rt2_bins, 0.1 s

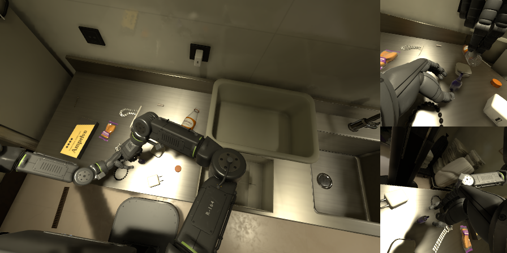R 384 -1 927, 0 0 -100, -74 68 0, 8, tips 13 27 104, 20 47 105, 5 47 106, -9 36 48, -19 35 43. L 380 35 831, 6 -81 -59, -100 -7 0, 42, tips 13 -12 105, 20 -67 106, 5 -67 105, -8 -34 55, -18 -33 50. Base. Camera 248 -212 1666, 38 2 -92, 16 -99 5

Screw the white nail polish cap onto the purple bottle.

0 128 128 122 128 128 128 255 128 128 128 128 128 128 128 128 128 128 128 128 128 128 128 129 122 125 128 128 128 122 128 128 128 128 128 128 128 128 128 128 128 128 128 128 128 128 128 128
